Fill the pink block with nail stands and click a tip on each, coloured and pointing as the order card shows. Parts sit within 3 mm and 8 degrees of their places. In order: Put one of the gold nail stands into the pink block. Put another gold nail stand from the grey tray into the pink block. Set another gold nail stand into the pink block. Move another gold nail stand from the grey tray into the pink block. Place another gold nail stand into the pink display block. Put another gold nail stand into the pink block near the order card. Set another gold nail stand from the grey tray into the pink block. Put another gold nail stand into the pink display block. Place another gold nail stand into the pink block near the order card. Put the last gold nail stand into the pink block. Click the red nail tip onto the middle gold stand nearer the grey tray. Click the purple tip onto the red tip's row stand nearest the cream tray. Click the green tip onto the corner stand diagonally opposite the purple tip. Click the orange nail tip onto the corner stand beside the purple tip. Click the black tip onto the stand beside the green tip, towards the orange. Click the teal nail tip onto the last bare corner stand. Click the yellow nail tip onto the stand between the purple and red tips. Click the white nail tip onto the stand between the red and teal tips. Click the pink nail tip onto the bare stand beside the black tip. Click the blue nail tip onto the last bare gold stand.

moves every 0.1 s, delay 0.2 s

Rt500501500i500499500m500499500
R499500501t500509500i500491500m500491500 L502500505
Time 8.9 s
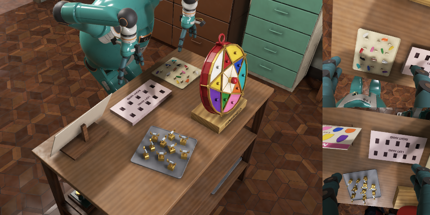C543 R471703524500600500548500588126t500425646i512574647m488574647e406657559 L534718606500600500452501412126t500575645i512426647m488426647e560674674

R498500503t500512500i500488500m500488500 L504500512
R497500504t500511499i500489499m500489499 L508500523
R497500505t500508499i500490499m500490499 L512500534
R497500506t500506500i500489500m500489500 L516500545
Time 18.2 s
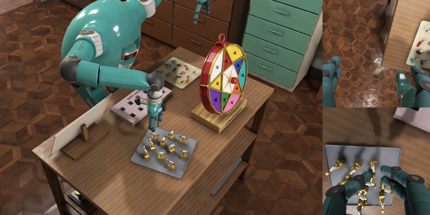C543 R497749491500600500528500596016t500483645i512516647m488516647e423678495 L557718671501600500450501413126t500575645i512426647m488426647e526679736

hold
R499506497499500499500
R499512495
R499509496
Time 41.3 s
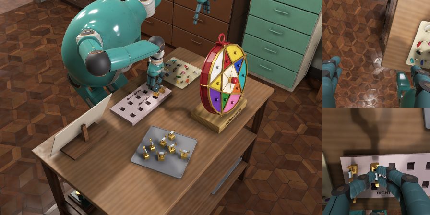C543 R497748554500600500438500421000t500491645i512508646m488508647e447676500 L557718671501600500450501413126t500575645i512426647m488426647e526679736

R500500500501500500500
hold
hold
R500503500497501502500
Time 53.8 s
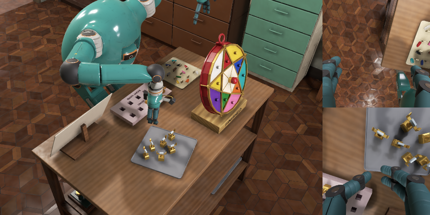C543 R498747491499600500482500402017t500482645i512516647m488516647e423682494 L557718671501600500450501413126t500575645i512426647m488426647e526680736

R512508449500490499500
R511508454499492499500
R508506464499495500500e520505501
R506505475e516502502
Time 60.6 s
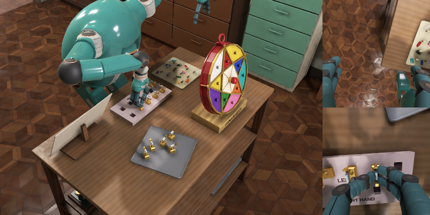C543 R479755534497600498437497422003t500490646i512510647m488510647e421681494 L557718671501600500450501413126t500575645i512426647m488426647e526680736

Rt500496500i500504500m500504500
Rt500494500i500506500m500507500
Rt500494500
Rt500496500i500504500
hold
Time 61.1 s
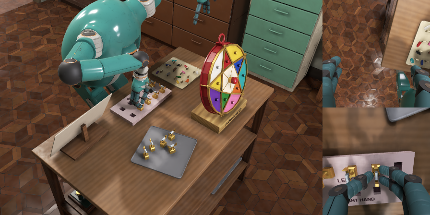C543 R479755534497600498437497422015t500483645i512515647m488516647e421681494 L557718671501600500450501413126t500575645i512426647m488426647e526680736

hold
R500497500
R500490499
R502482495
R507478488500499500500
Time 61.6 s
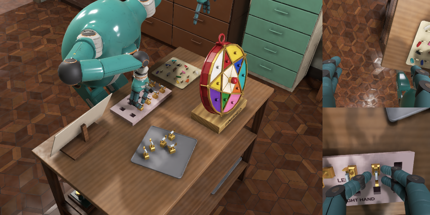C543 R480753534497600498437497422017t500482646i512517647m488517647e420681494 L557718671501600500450501413126t500575645i512426647m488426647e526680736

R513479479501493500500
R520485467501483500500
R526492457500476500500
R529499452500471500500
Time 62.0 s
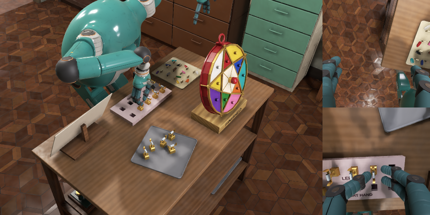C543 R484745527497600499444498417017t500482646i512517647m488517647e418680495 L557718671501600500450500413126t500575645i512426647m488426647e526680736

R530503450500469499500e513503499
R530506450500469499500e515504499
R530508450500469499500e521507499
R530510451501470499500e525507500
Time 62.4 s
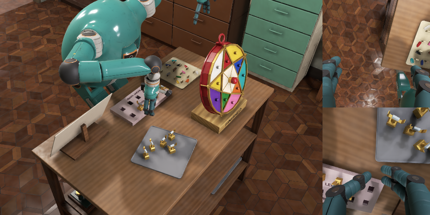C543 R498745503499600499489499401017t500482646i512517647m488517647e424682494 L557718671501600500450501413126t500575645i512426647m488426647e526679736

R529509453501471499500
R526510456500473499500
R523509463499478499500
R518507473499488500500
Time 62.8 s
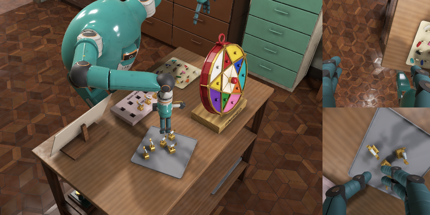C543 R508749484499600501527501404017t500482646i512517647m488517647e436686494 L557718671501600500450501413126t500575645i512426647m488426647e526679736

R511505483499495500500
R505502492
hold
hold
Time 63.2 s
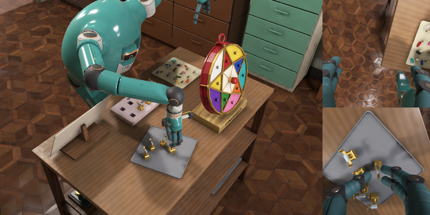C543 R515752474499600500542500409017t500482646i512517647m488517647e443689495 L557718671501600500450501413126t500575645i512426647m488426647e526679736

R500507500t500503500i500497500m500497500
R501513500500499500500t500505500i500494500m500494500
R500515501t500505500
R500511501t500505500i500494500m500494500
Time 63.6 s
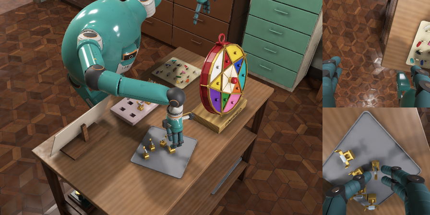C543 R515754473499600500542500409015t500484646i512515647m488516647e444690495 L557718671501600500450500413126t500575645i512426647m488426647e526679736

R500506500t500505500i500494500m500494500
Rt500505500i500494500m500494500
Rt500501499i500498499m500498499
Rt500505498i500497498m500497498
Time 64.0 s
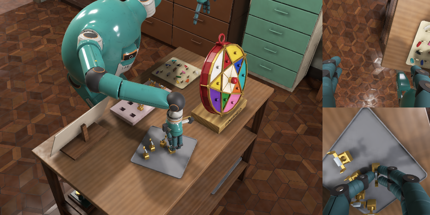C543 R515757474499600500543500410003t500489646i512509647m488509647e444691495 L557718671501600500450500413126t500575645i512426647m488426647e526679736

Rt500506497i500496498m500496498
R500501500t500507497
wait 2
Ri500495498m500495498
R500500500
R500494500500502500500
R499485501500504500500
R496474505500508500500
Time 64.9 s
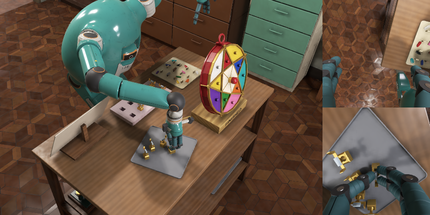C543 R515757474499600500542500409001t500490645i512508647m488508647e444691495 L557718671501600500450501413126t500575645i512426647m488426647e526679736

R490466511500513500500t500508497i500494498m500494498
R481465520500520500500
R472470530500527500500t500509496i500494497m500493497
R465481538501531500500e460484499
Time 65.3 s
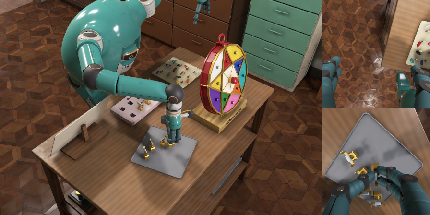C543 R510744479499600500523500403001t500490645i512508647m488508647e437685494 L557718671501600500450500413126t500575645i512426647m488426647e526679736

R461491543501533500500
R460500545501532501500
R460507544501530501500
R460513544500528500500
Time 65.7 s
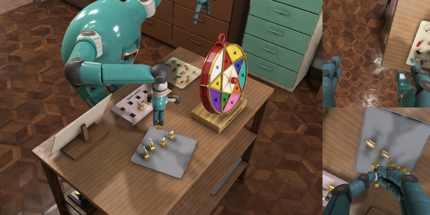C543 R496738494500600500482500402000t500491645i512508646m488508647e419680494 L557718671501600500450500413126t500575645i512426647m488426647e526680736

R462516543500525500500
R465517539501520500500
R470517534501514501500
R478515525501507501500
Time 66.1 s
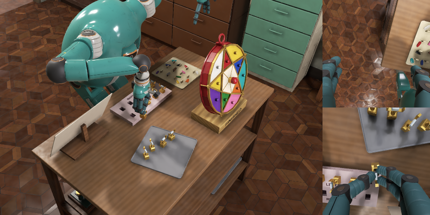C543 R478745516500600499443500418000t500491645i512508646m488508647e406681496 L557718671501600500450500413126t500575645i512426647m488426647e526680736

R486512516
R493507508
hold
hold
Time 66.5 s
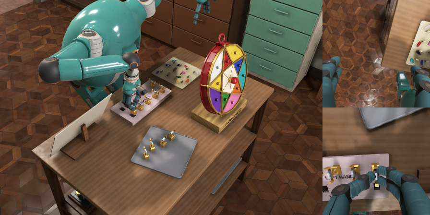C543 R471750524500600500438500422000t500491645i512508646m488508647e402682497 L557718671501600500450500413126t500575645i512426647m488426647e526680736

hold
R500503500499501502500
R500507500498501504500
R501508500499501503500
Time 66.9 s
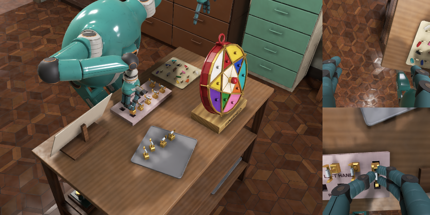C543 R471750524498600500437499422000t500491645i512508646m488508647e403682496 L557718671501600500450501413126t500575645i512426647m488426647e526680736

R501506500
R500506500
R499506500
R500506500
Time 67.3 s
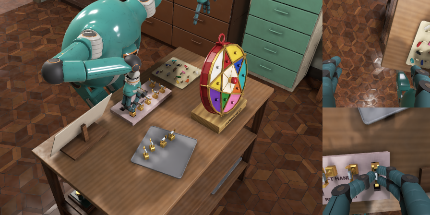C543 R471753524496600499436496423000t500491645i512508646m488508647e405683496 L557718671501600500450501413126t500575645i512426647m488426647e526680736

R500505500
hold
hold
Rt500506498i500496499m500494498
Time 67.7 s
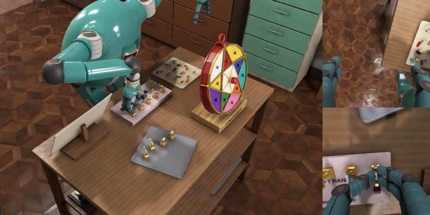C543 R471755524496600499437496423000t500491645i512508646m488508647e406683495 L557718671501600500450500413126t500575645i512426647m488426647e526680736

Rt500502499i500498499m500498499
Rt500499500i500501500m500501500
Rt500498500i500502500m500502500
Rt500497500i500503500m500503500
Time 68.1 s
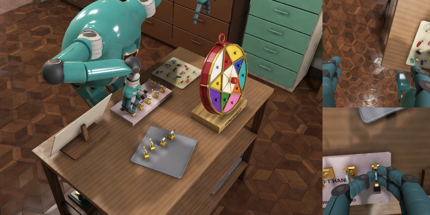C543 R471755524496600499437496423003t500489645i512509647m488509647e406683495 L557718671501600500450501413126t500575645i512426647m488426647e526680736

Rt500496500i500504500m500504500
Rt500493500i500506500m500507500
Rt500493500
Rt500497500i500504500
hold
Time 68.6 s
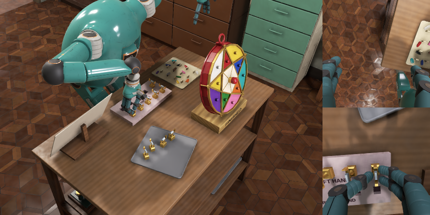C543 R471755524496600499437496423015t500482645i512514647m488515647e406683495 L557718671501600500450501413126t500575645i512426647m488426647e526680736

Rt500501500
R500494500
R500488500
R500481500
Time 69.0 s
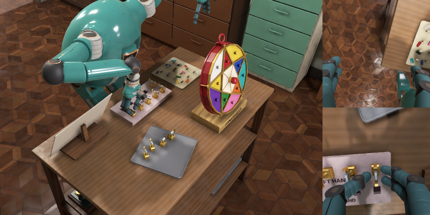C543 R471754524496600499437496423017t500482645i512516647m488517647e405683495 L557718671501600500450501413126t500575645i512426647m488426647e526680736

R500476500
R500478500
R500483500
R500491500
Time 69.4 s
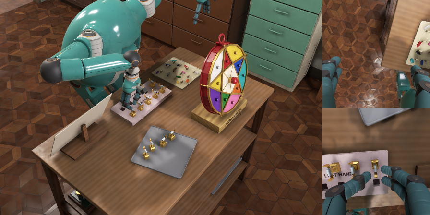C543 R471744524496600499437497423017t500482645i512517647m488517647e404682496 L557718671501600500450501413126t500575645i512426647m488426647e526680736

R500497500
hold
hold
R505500489
R510499477
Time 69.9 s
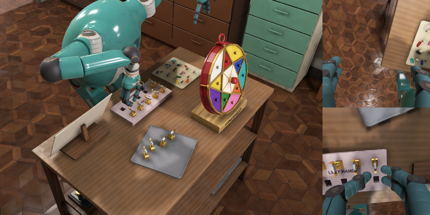C543 R471743524496600499437496423017t500482645i512517647m488517647e404681496 L557718671501600500450501413126t500575645i512426647m488426647e526680736

R514499466
R517499457500500499500e503497500
R518498450e506498499
R519497446500500499500e511500498
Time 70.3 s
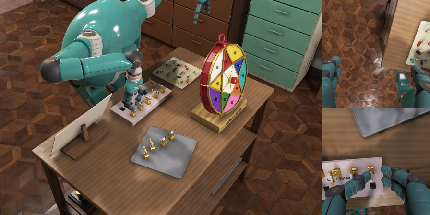C543 R476743510496600499436497423017t500482645i512517647m488517647e405681496 L557718671501600500450500413126t500575645i512426647m488426647e526680736

R518499444
R518498443500500499500
R517498443
R516498444
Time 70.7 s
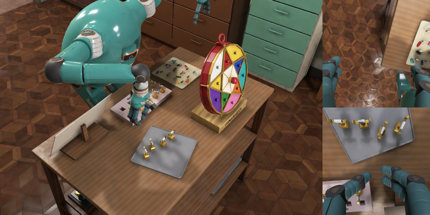C543 R483742488497600500436498423017t500482645i512517647m488517647e412681495 L557718671501600500450501413126t500575645i512426647m488426647e526680736

R516498444499500499500
R515499444500500498500
R513499448
R510499454
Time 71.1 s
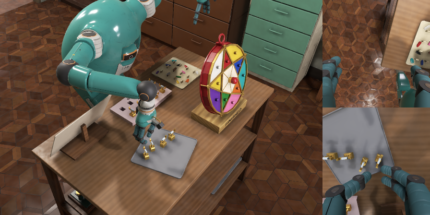C543 R490741460498600501436499423017t500482645i512517647m488517647e425684493 L557718671501600500450501413126t500575645i512426647m488426647e526680736

R508499465499499499500
R506500475
R503500486500500499500
hold
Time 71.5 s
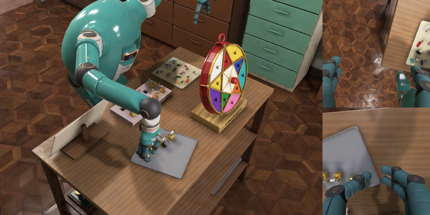C543 R494740443499600500437500422017t500482645i512517647m488517647e440687494 L557718671501600500450501413126t500575645i512426647m488426647e526680736

hold
hold
hold
B496504500
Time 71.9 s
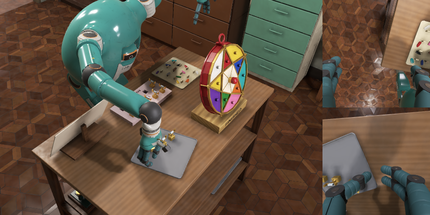C543 R494740442500600501437500423017t500482645i512517647m488517647e441687495 L557718671501600500450501413126t500575645i512426647m488426647e526680736

B489512500
B481520500
B475526499
B472528499
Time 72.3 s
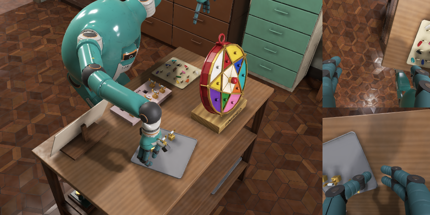C543 R493741446500600501437501423017t500482645i512517647m488517647e439687501 L556718675501600501450501413126t500575645i512426647m488426647e525680742

B474527500
B479522500
B486515500
hold
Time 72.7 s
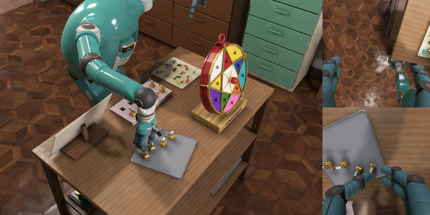C543 R488740465500600500437500423017t500482645i512517647m488517647e435687516 L552718693501600500450500413126t500575645i512426647m488426647e521680757

hold
hold
hold
hold
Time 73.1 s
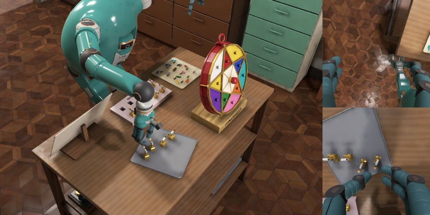C543 R488740466500600501437500423017t500482645i512517647m488517647e435687518 L552718694501600500450500413126t500575645i512426647m488426647e520680759

hold
hold
hold
hold
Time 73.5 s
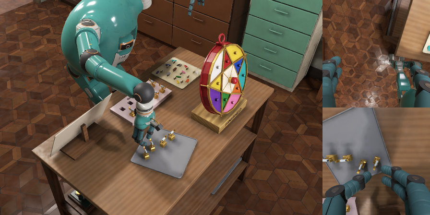C543 R488740466500600501437500423017t500482645i512517647m488517647e435687518 L552718694501600500450501413126t500575645i512426647m488426647e520680759

hold
R500505500500507500500
R500512500500515500500
R500520501500522500500
R500524501500525500500
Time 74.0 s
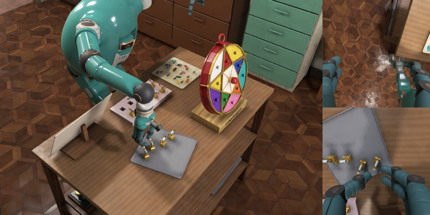C543 R488743466500600501429500430017t500482645i512517647m488517647e434688518 L552718695501600500450500413126t500575645i512426647m488426647e520680759

R499520501500522500500
R500512501500515500500
R500506500500508500500
R500502500
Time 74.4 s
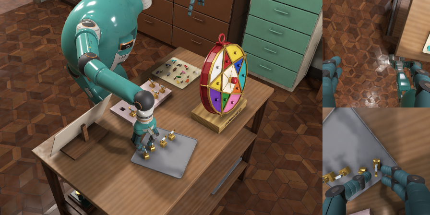C543 R488751467500600500410500456017t500482645i512517647m488517647e432691517 L552718694501600500450501413126t500575645i512426647m488426647e520680759

hold
hold
R500506499t500504500i500496500m500495500
R500512498500499500500i500495500m500494500
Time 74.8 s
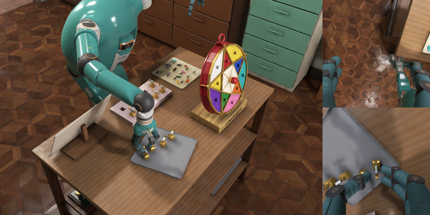C543 R488752466500600500409500458017t500482645i512516647m488517647e432691517 L552718695501600500450501413126t500575645i512426647m488426647e520680759

R501514499t500505500i500495500m500494500
R501511500t500505500i500495500m500494499
R500506500t500505500i500495500m500494499
R500502500t500505500i500495500m500494500
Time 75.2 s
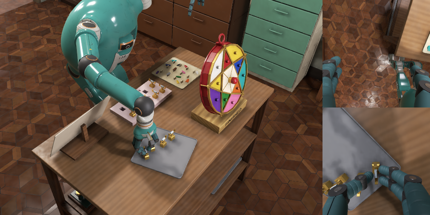C543 R488757466500600501410500457006t500488645i512511647m488510647e433693517 L552718694501600500450501413126t500575645i512426647m488426647e520680759

Rt500499500i500495500m500500501
Rt500502499i500498499m500498499
R500501500t500506497i500496498m500496497
Rt500510495i500496497m500493496
